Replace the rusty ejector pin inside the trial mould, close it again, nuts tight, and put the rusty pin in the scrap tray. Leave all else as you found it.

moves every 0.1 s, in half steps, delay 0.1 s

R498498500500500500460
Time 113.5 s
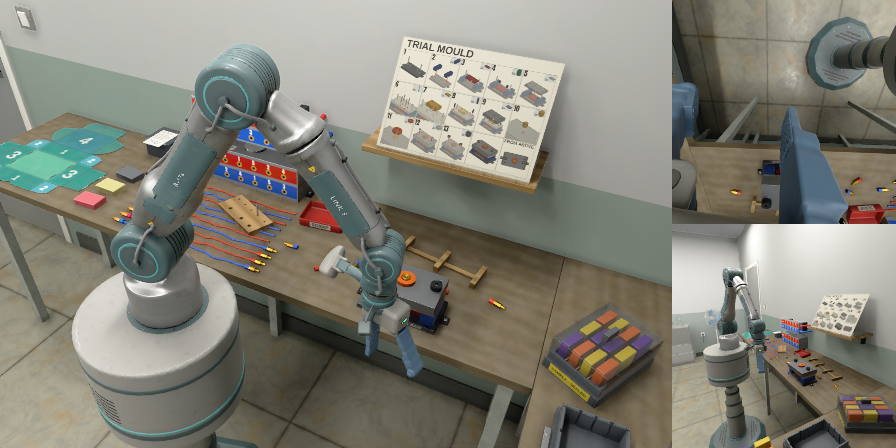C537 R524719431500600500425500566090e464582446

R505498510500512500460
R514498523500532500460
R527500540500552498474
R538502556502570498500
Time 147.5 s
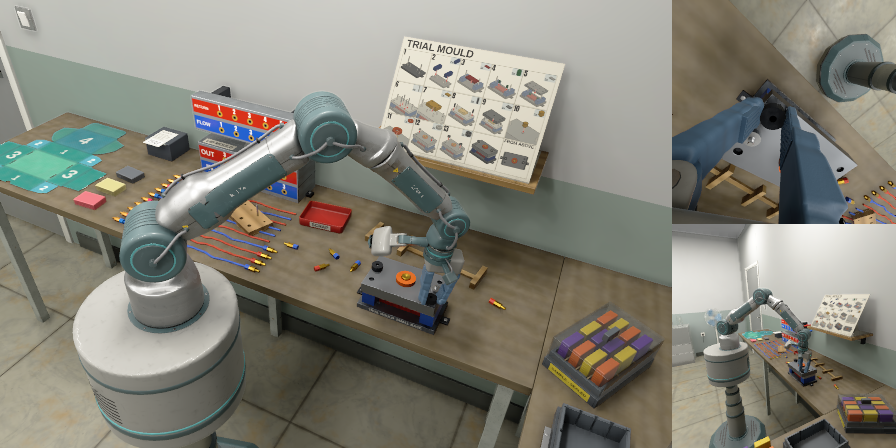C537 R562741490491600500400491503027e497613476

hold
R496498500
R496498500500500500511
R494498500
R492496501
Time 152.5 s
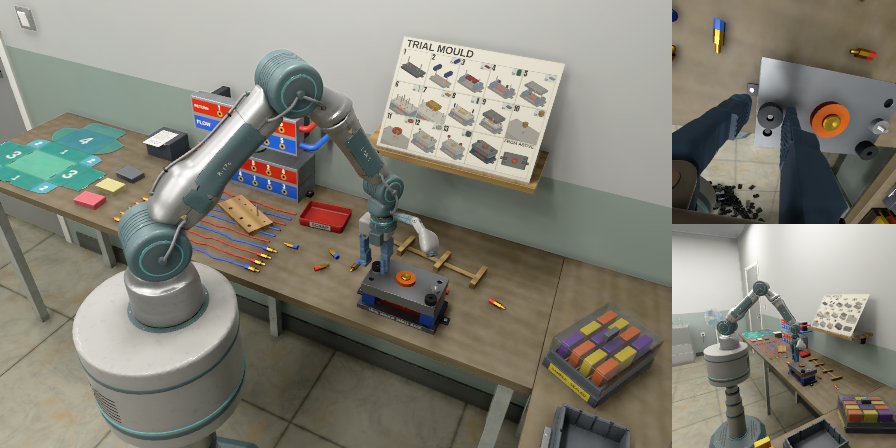C537 R538739516507600495583492445041e480600493

hold
R496496500500500500479
hold
hold
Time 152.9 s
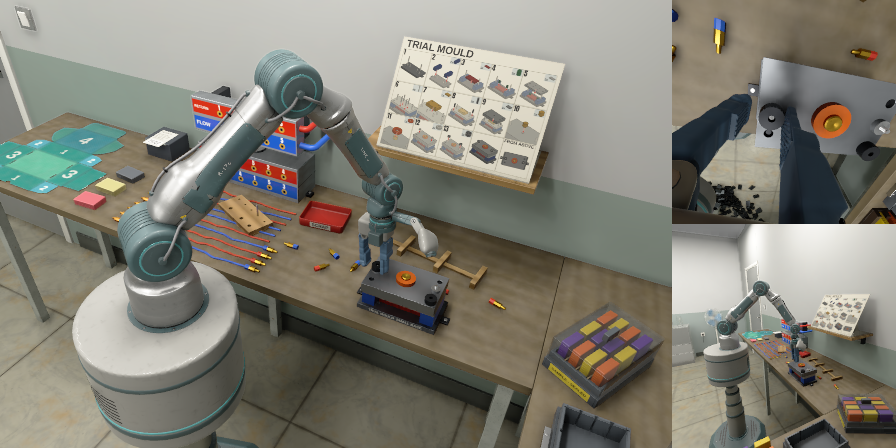C537 R537739516507600495583492445041e480600493

hold
R496498500
hold
hold
R498496506500452500500
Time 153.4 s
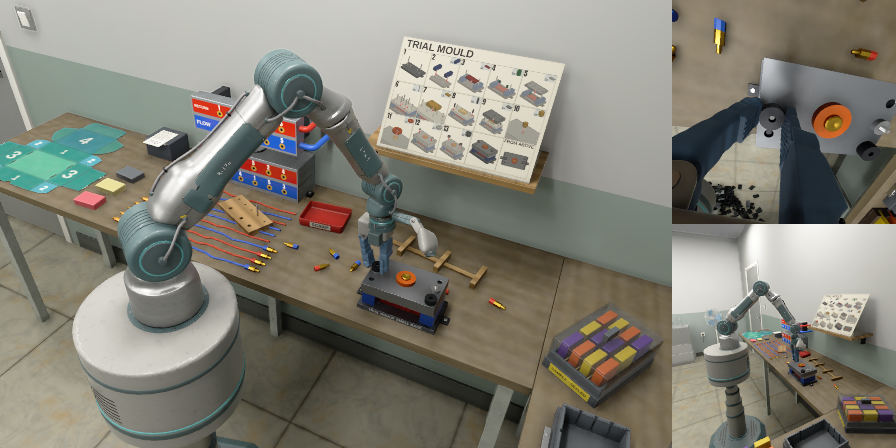C537 R537739516507600495583491445028e480599493

R501496512500402500500
R499496516500382500500
R497496516502380500500
R493496515502380500500
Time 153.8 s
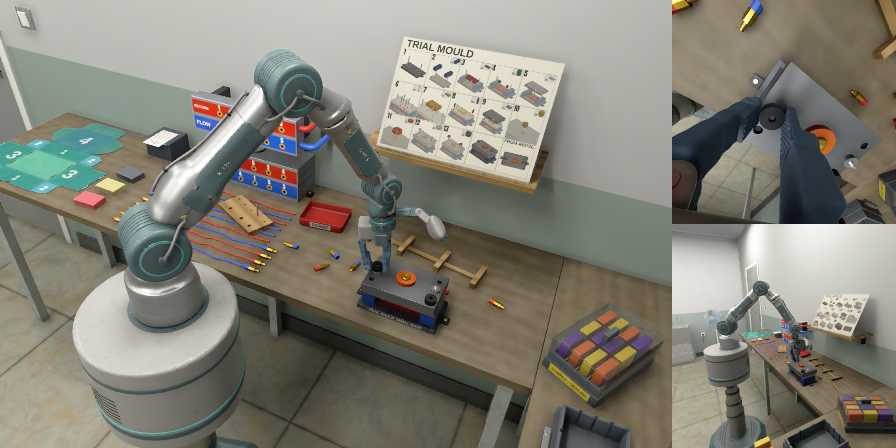C537 R538739518508600499600492499028e480599493

R491496515500382500500
R487496513500382500500
R485496509500382500500
R482496507500382500500
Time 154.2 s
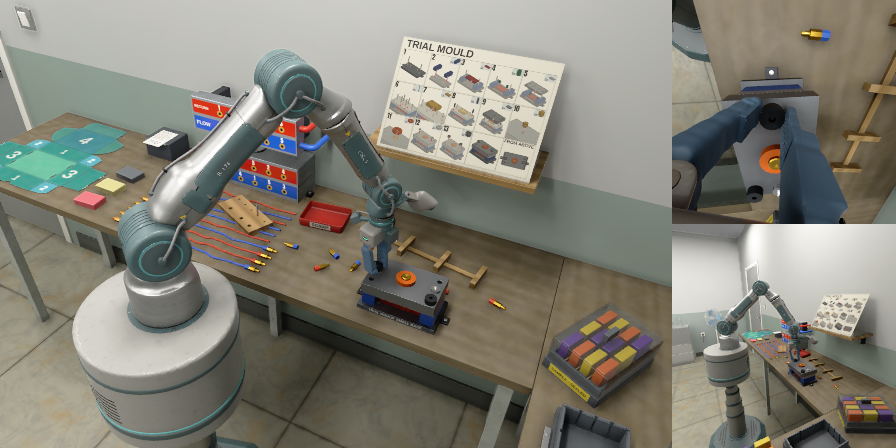C537 R536739521506600506563492577028e480599492

R482496503500380502500
R482496499500380502500
R482496497500382500500
R483496493500382500500
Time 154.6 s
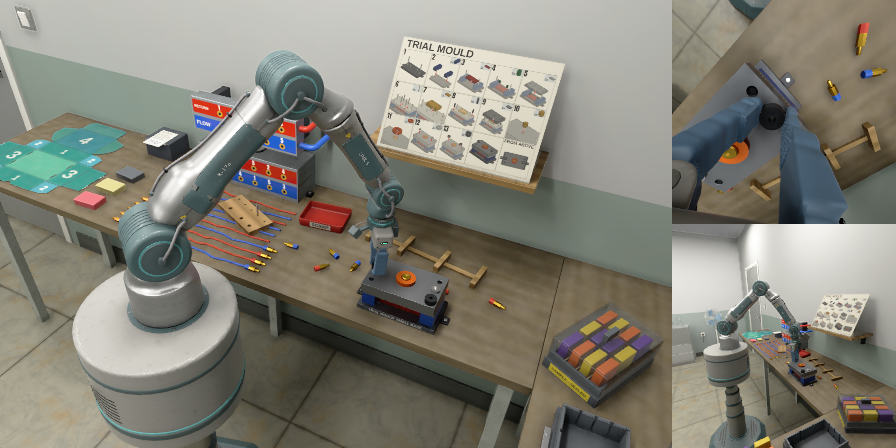C537 R533739522499600508480492598028e480599492

R485496491500380500500
R487496489498380500500
R491496487498382500500
R495496486498382500500
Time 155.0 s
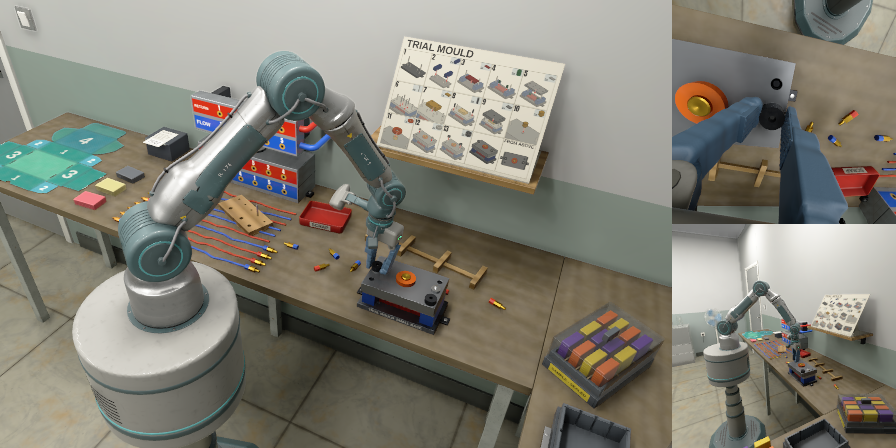C537 R531739520493600504412492546028e481600492

R497496486498380500500
R501496486498380500500
R505496488498380500500
R507496489498380498500
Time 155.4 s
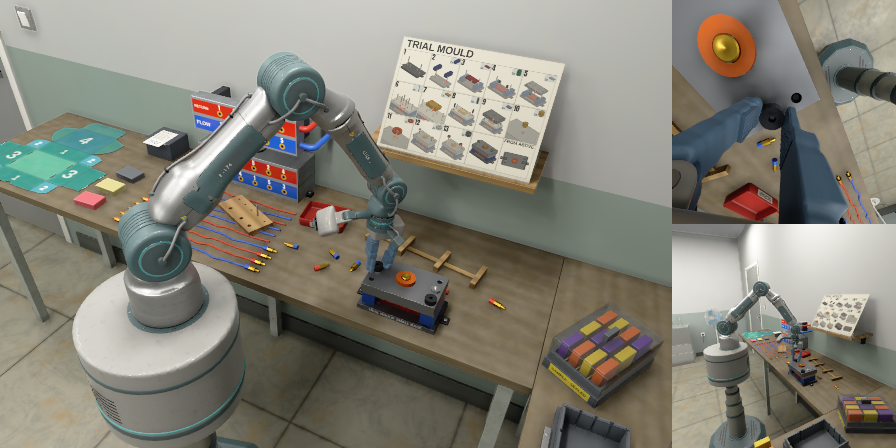C537 R530739517492600497409492461028e481600493

R509496491498382498500
R512496495500382498500
R512496497500386498500
R510496499500412498500
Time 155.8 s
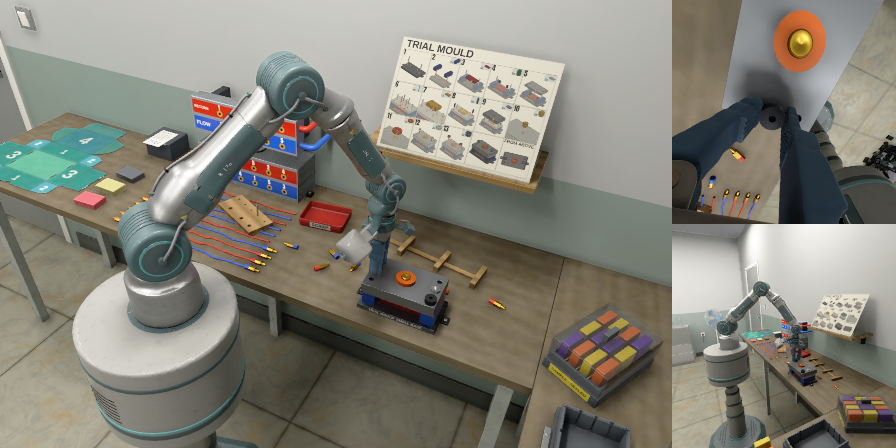C537 R533739515497600492473492404028e480600493

R504496500500444498512
R502496498500472498500
R498496496500500498500
R491498493500550500500
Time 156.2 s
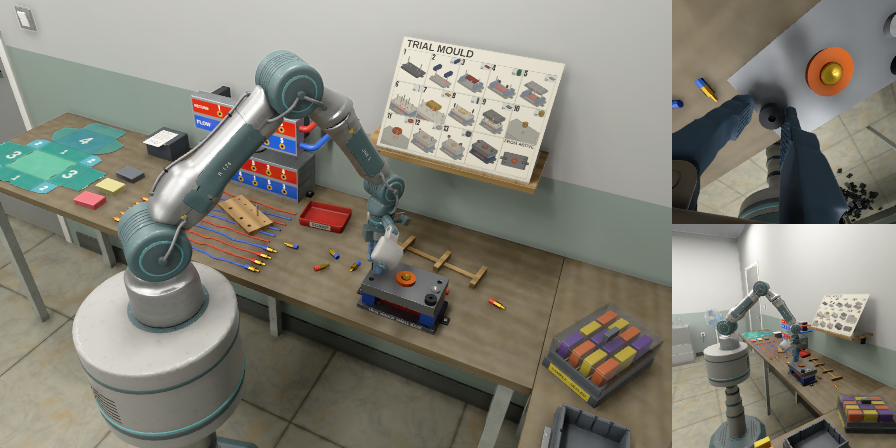C537 R535739515501600492519492402041e480600493

R482498493500594500500
R478498499500616500500
R476496508500618500500
R481498513500618500500
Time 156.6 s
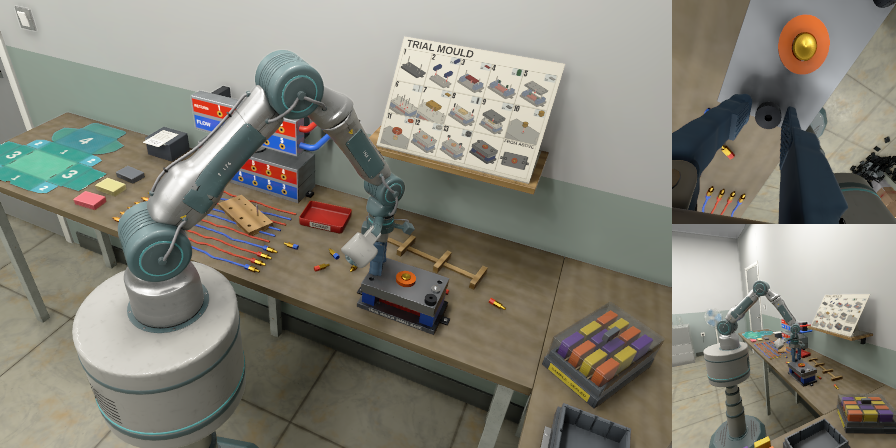C537 R532739514497600492463492408041e480600493

R485498515500618502500
R487498517502620502500
R491496519502618500500
R495496520500618500500
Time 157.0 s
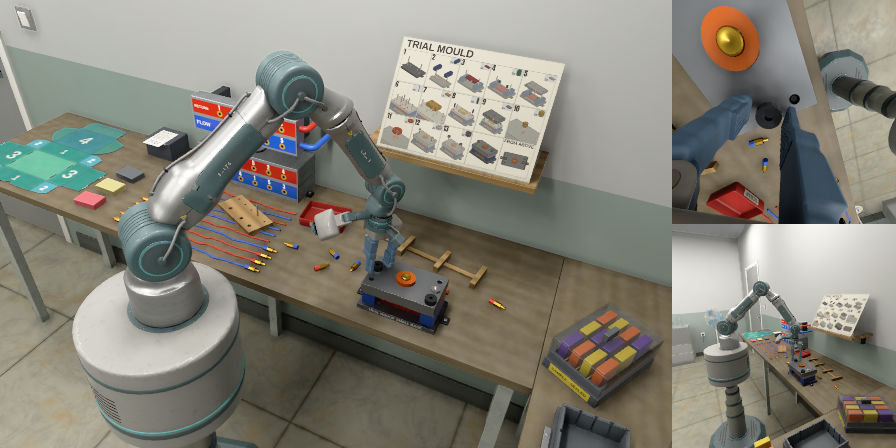C537 R529739517492600497405492471041e480600493

R499498522502618500500
R505498520502618500500
R509496517502618500500
R515496513502618500500
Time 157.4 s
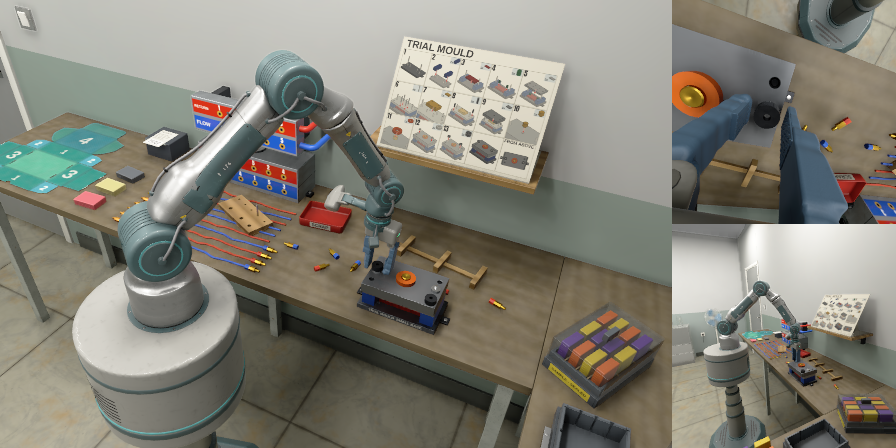C537 R529739521493600504412492546041e480600493

R517498509502618500500
R516498505500618500500
R518496503500618498500
R518496497500618498500
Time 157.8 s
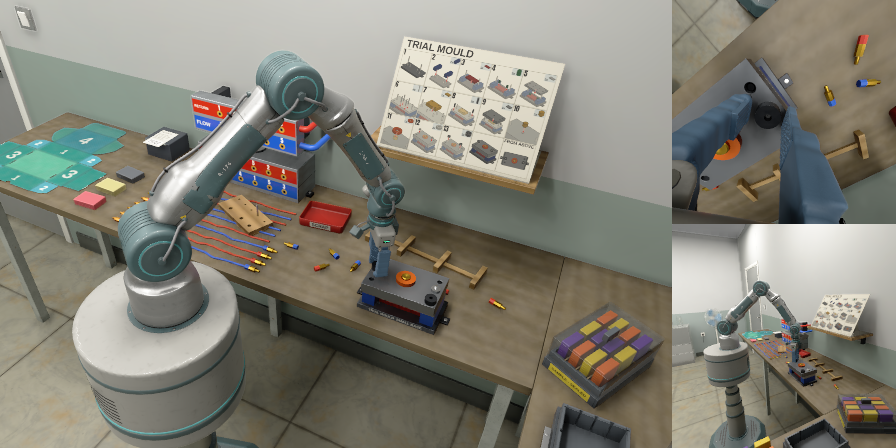C537 R533739523498600508481491598041e481600492

R515498491500618498500
R515498487500618498500
R513496485500618498500
R507496482500618498500
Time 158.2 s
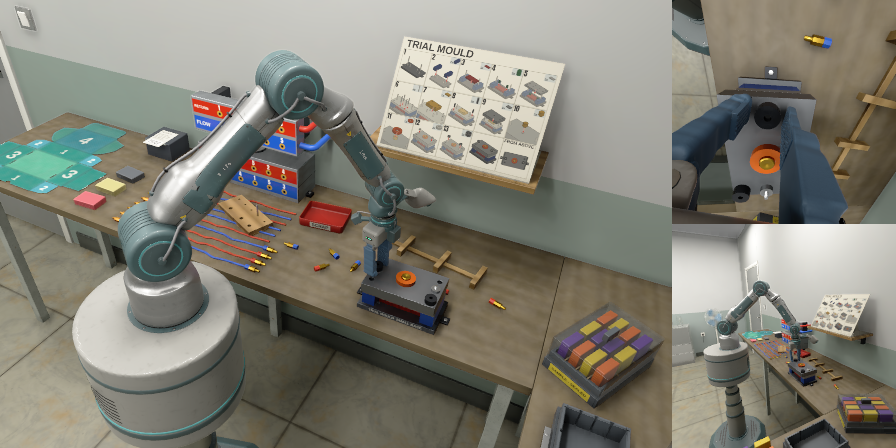C537 R538739522506600506572492569041e480600492

R503496480500620498500
R499498480500620500500
R495498480498614500500
R493498484498586500500
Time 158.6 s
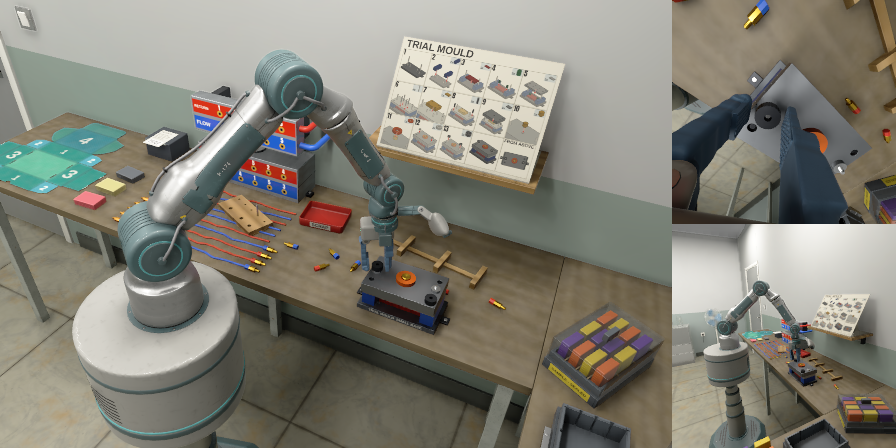C537 R539739519508600501600492499041e480599492

R489496493498554500477
R490496499498526500500
R490498503
R496496500500500498500
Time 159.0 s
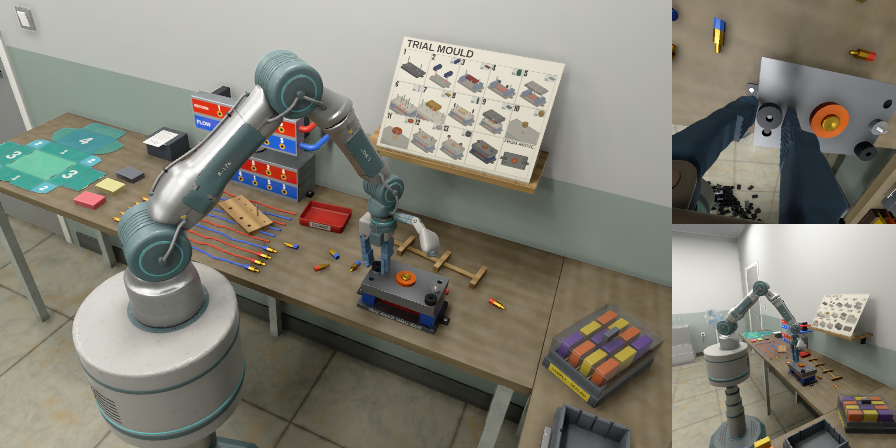C537 R537739516506600495583492445030e480600493

hold
R498496500
hold
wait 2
R500496506500450500500
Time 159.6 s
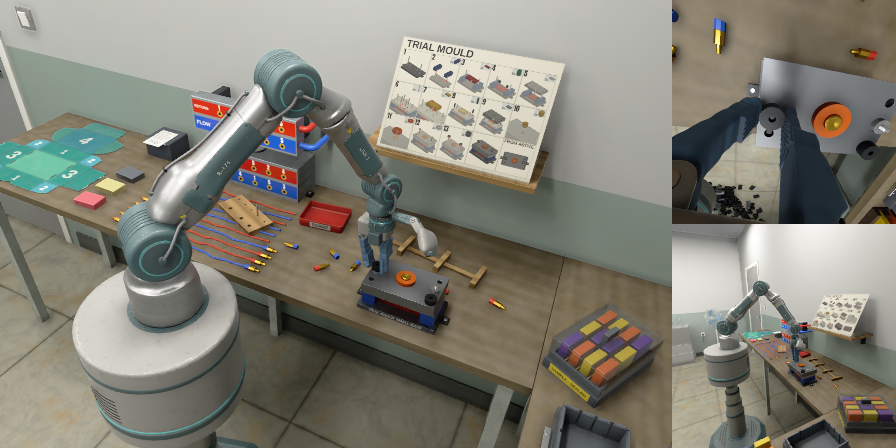C537 R537739516507600495583491445029e480599493

R503496514500402500500
R499496516500382500500
R497496516502382500500
R493496517502382500500
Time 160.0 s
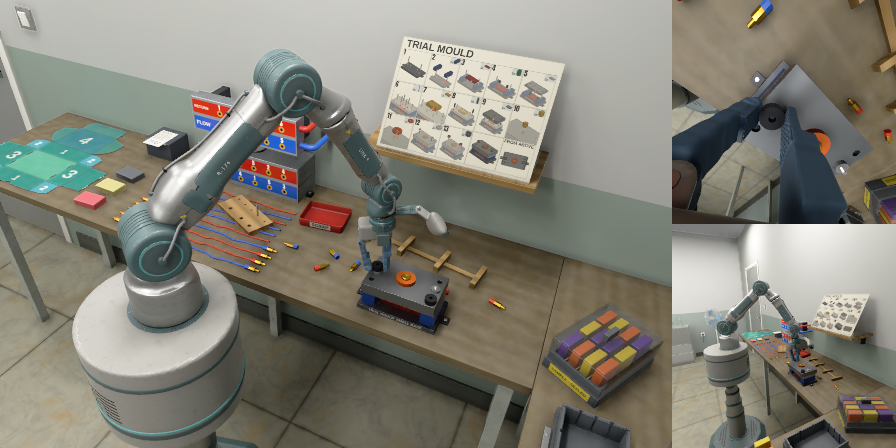C537 R538739519508600500599492510029e479599493

R491496515500382500500
R487496513500380500500
R485496511500380500500
R482496507500382500500
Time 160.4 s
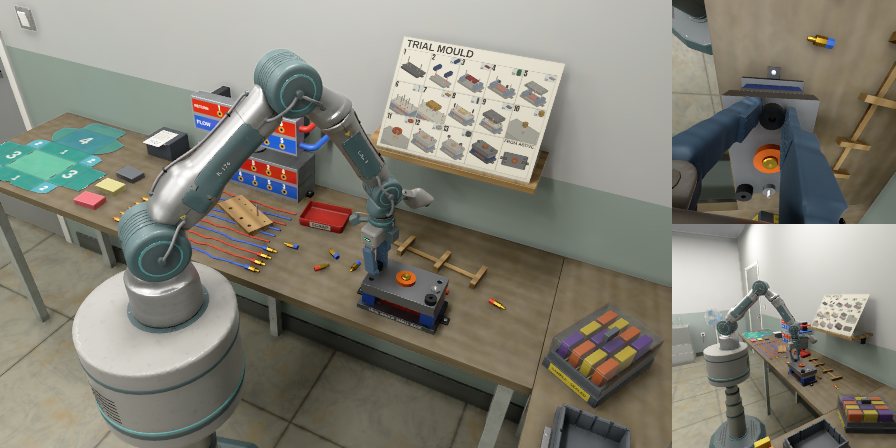C537 R536739522505600507554492584029e480599492

R482496503500382502500
R482496499500382502500
R482496497500380500500
R483496493500380500500
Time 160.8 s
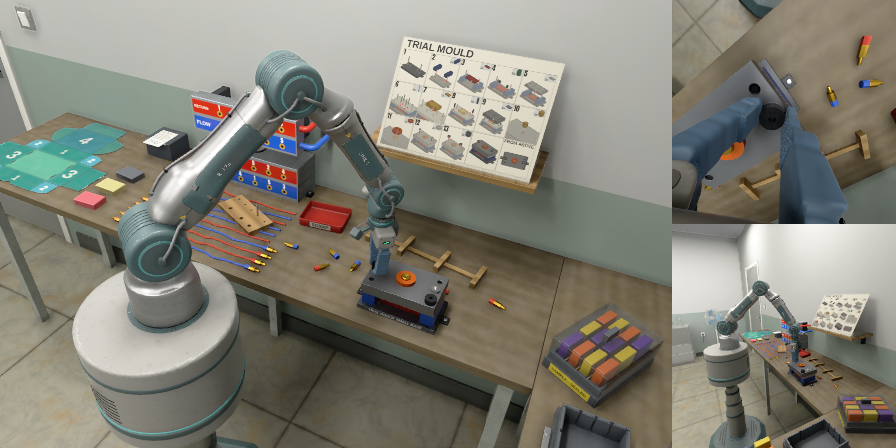C537 R533739522498600508470492595029e480599492

R485496491500382500500
R487496489498382500500
R491496487498380500500
R495496484498380500500
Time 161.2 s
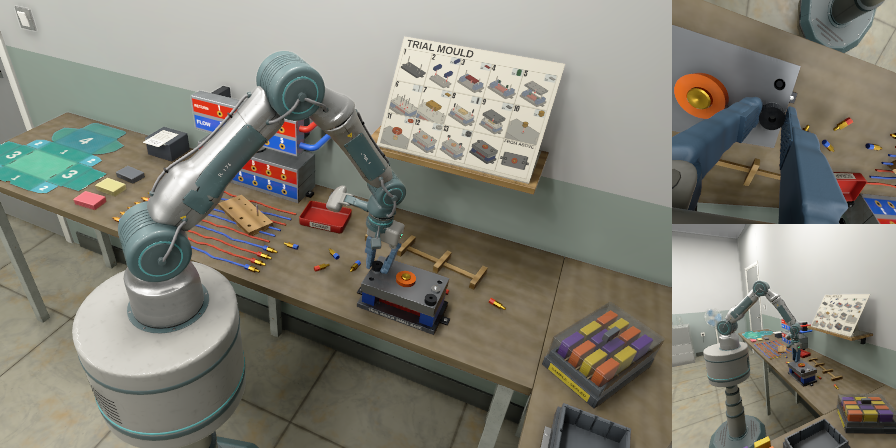C537 R530739520492600504407492536029e481600492

R497496484498380500500
R501496486498382500500
R505496486498382498500
R507496487498380498500
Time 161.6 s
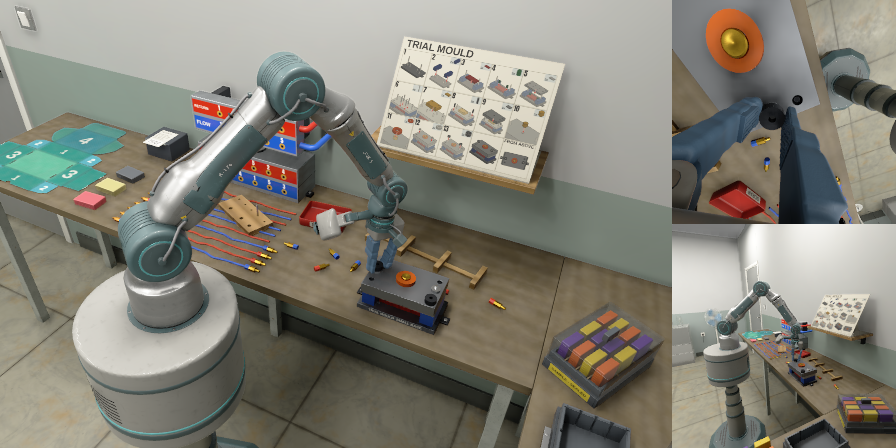C537 R531739517492600497413492451029e481600493

R509496491498380498500
R512496493500382498500
R512496497500386498500
R510496499500412498500
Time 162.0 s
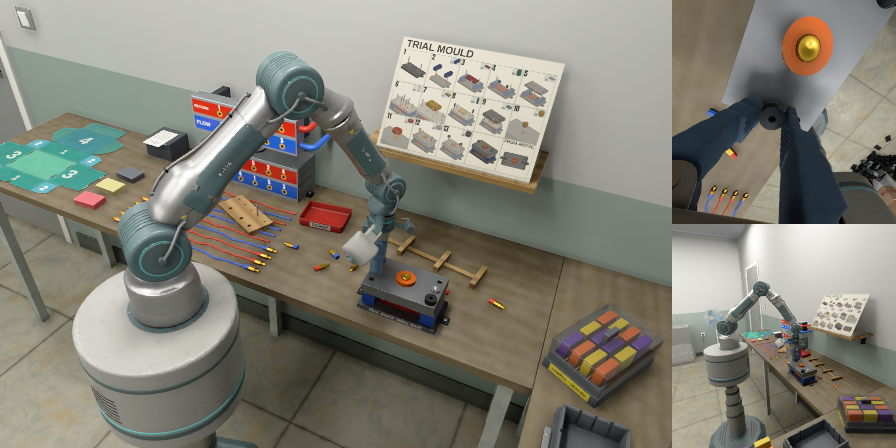C537 R533739515497600492473492404029e480600493

R506496500500444498512
R502496498500474498500
R498496494500500498500
R489496493500548500500
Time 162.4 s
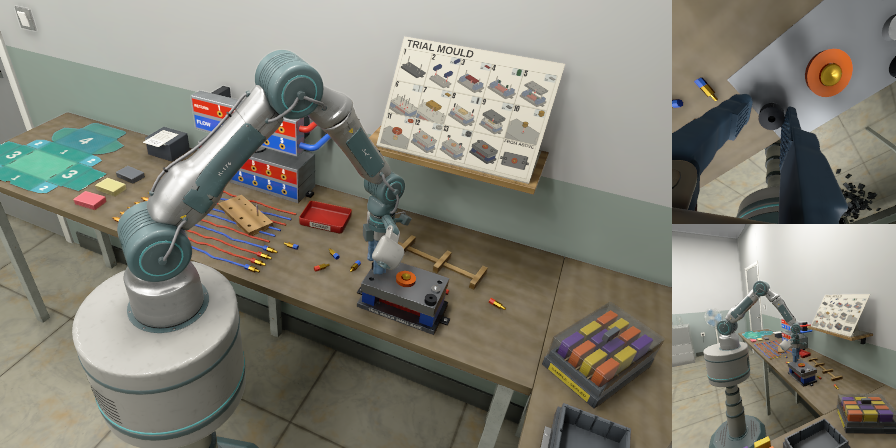C537 R535739515501600492519492402041e480600493

R482498493500594500500
R478498499500616500500
R476498508500620500500
R481496513500620500500
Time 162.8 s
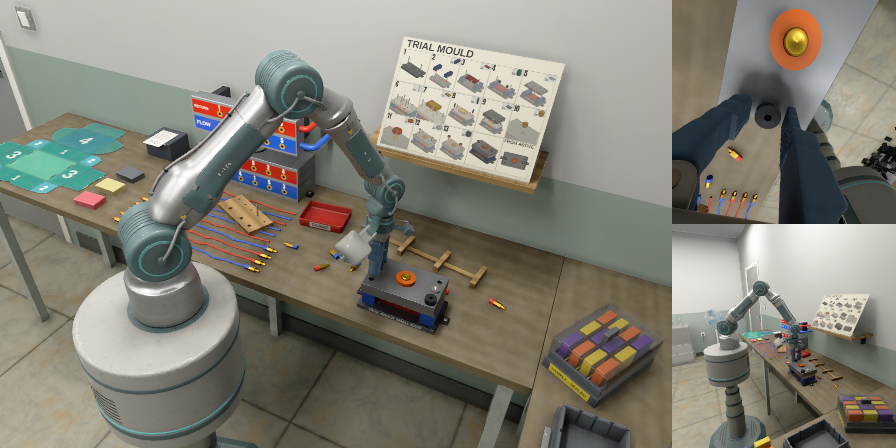C537 R531739514496600493453492412041e480600493

R483496515500618500500
R487498517500618502500
R491498521502618502500
R497498522502618500500
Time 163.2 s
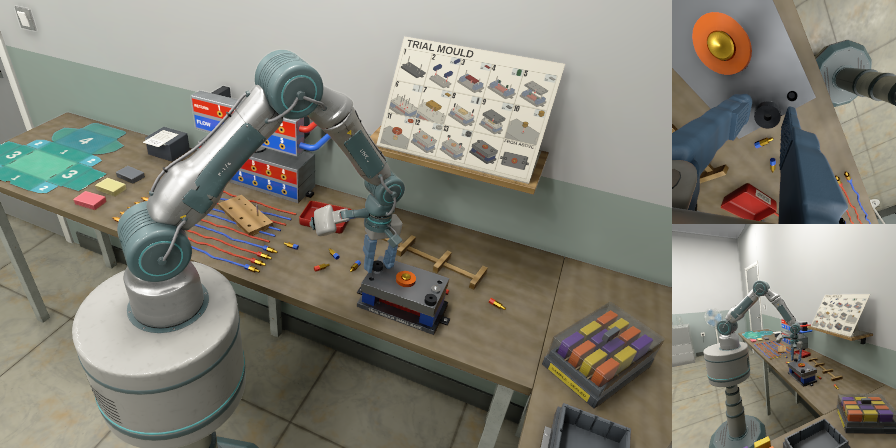C537 R529739518492600498402491482041e480600493

R499496520502618500500
R505496520502618500500
R509498517502618500500
R513498513500618500500
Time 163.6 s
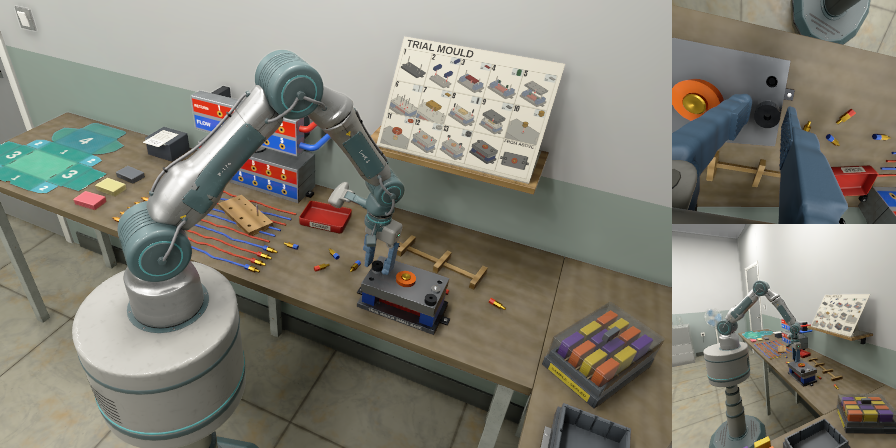C537 R530739522494600505424492565041e480600492

R517498509500618500500
R518496505502618498500
R518496501502618498500
R518496497500618498500
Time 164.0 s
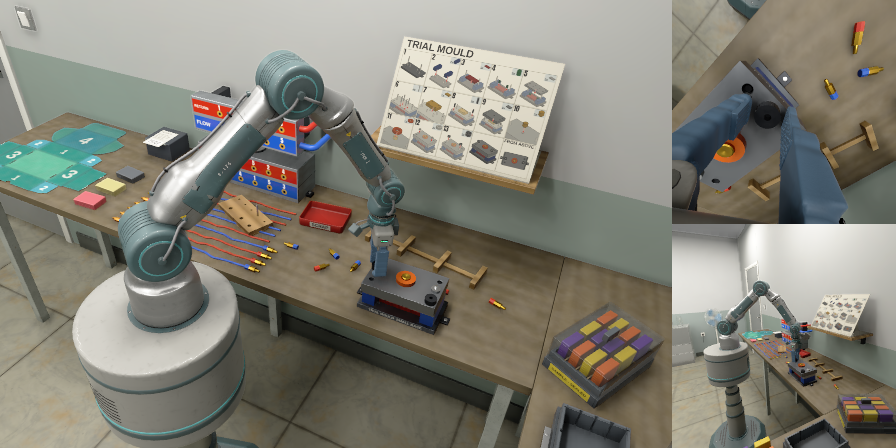C537 R534739524499600508491492599041e480600492

R518498493500618498500
R515498489500618498500
R511496483500618500500
R507496482500620500500
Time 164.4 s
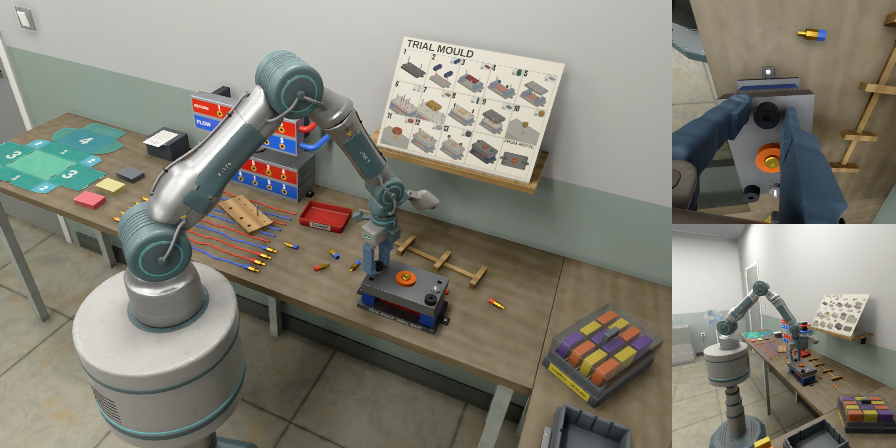C537 R538739522506600505579492561041e480600492

R503498480500620498500
R499498478498618498500
R495496480498612500500
R491496487498586500500
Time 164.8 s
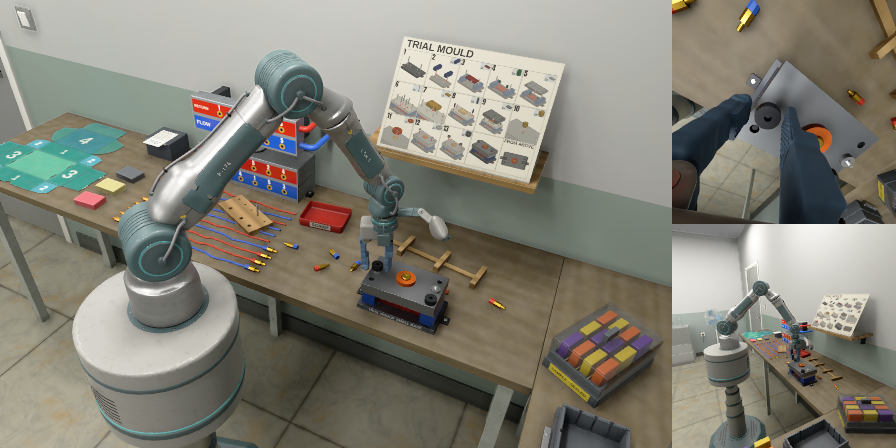C537 R539739517508600498597492478041e480599492

R489498493498556500477
R490498499500528500500
R492498501
R494496502
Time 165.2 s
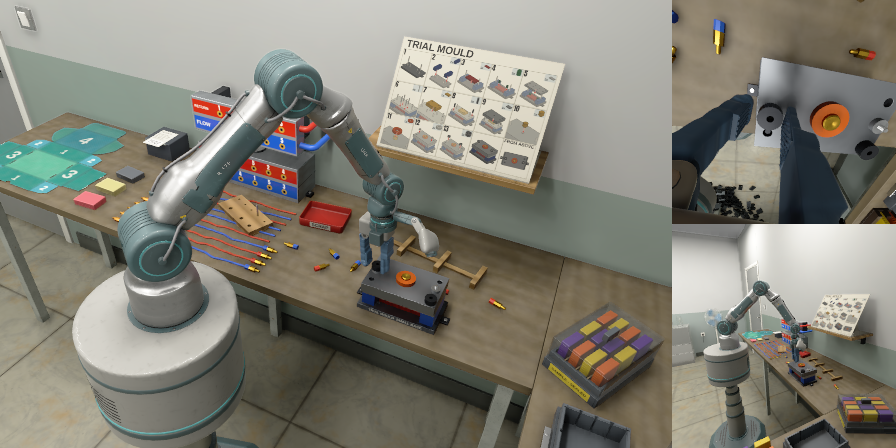C537 R538739516507600496583492444039e480599493

hold
R498496500
hold
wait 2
R500496506500450500500
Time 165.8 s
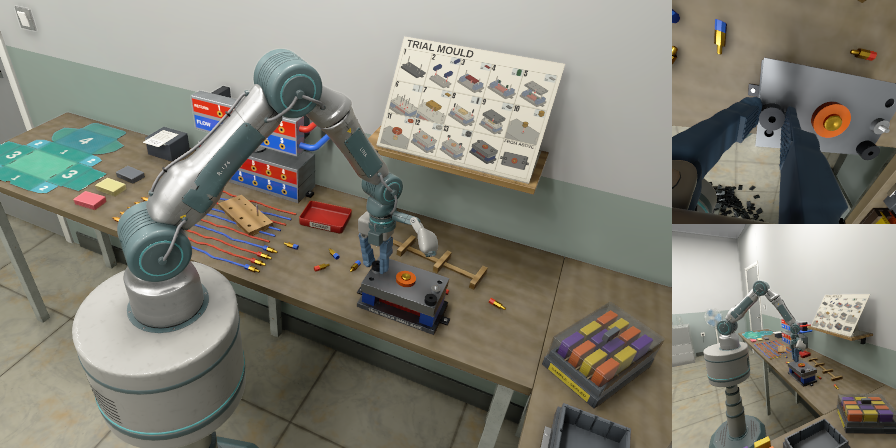C537 R537739516507600495583492445029e480599493

R501496512500400500500
R499496516500382500500
R497496516500382500500
R493496515500382500500
